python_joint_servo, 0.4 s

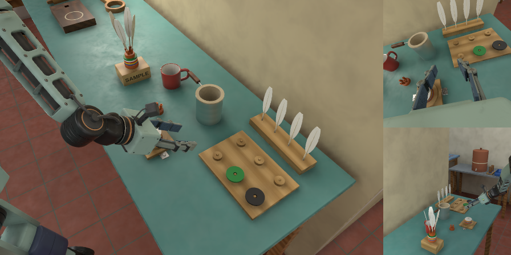R joints -93 67 -53 132 -15 -53 -118, 440 358 106, 62 47 -63, 61 -80 0, 64. Torso joints 426. Base. Camera 504 -118 693, -5 65 -75, 100 7 0
arm.servo_j([-1.631, 1.177, -0.923, 2.312, -0.266, -0.923, -2.051])
arm.gripper.move(0.064)
torso.move(0.426)
base.move(0.000, 0.000, 0.000)

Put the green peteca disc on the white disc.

arm.servo_j([-1.434, 1.239, -0.922, 2.144, -0.276, -0.795, -1.969])
